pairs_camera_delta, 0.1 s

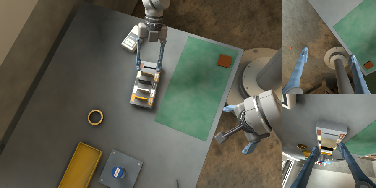R 29 -106 959, -8 84 53, 99 3 11, 62. L 302 108 774, 14 28 95, -31 -90 31, 124. Camera 962, -14 -28 -95

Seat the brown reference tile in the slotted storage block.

R: position x=+33 y=-17 z=-28 rotation rx=+2.5 ry=-20.5 rz=-12.6 | L: position x=+0 y=+0 z=+0
